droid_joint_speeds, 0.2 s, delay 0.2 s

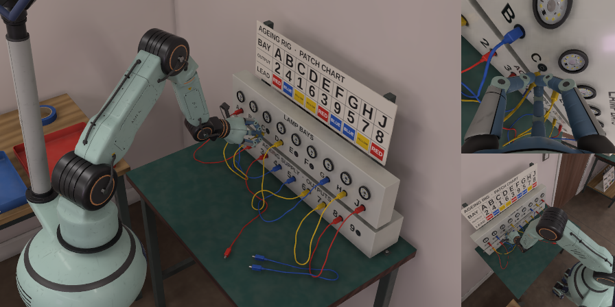R joints -20 45 113 28 -47 49, 632 152 935, 88 -2 -47, 21 -87 44, 3, tips 0 -14 145, 2 1 143, -10 7 146. Torso joints 312. Base. Camera -317 -1074 2090, 44 64 -63, 82 -57 0

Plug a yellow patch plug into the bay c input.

[0.02, 0.01, -0.08, 0.00, 0.06, -0.03, 1.00, 0.000, 0.008, 0.000, 0.004, 0.002, 0.006, 0.000, -0.005, 0.000, 0.000, 0.000, 0.000, 0.00]
